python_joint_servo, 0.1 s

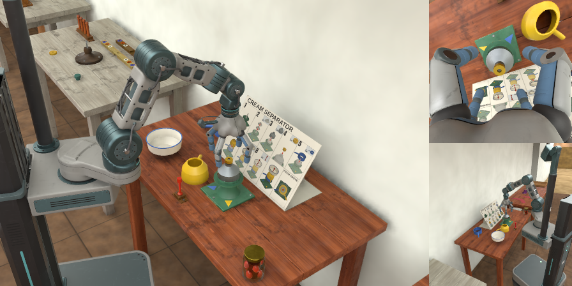R joints 38 -55 22 106 0 52 -30, 555 2 183, 0 0 -100, 70 72 0, 117, tips 0 -68 158, 68 0 158, 0 68 158, -68 0 158. Torso joints 554. Base. Camera 197 -1358 1216, 18 80 -58, 98 -22 0
arm.servo_j([0.671, -0.953, 0.389, 1.844, 0.001, 0.910, -0.518])
arm.gripper.move(0.117)
arm.move_thumb(0.000, -0.068, 0.158)
arm.move_index(0.068, 0.000, 0.158)
arm.move_middle(0.000, 0.068, 0.158)
arm.move_ring(-0.068, 0.000, 0.158)
torso.move(0.554)
base.move(0.000, 0.000, 0.000)

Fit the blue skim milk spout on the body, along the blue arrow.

arm.servo_j([0.625, -0.942, 0.347, 1.789, 0.001, 1.007, -0.503])
arm.gripper.move(0.118)
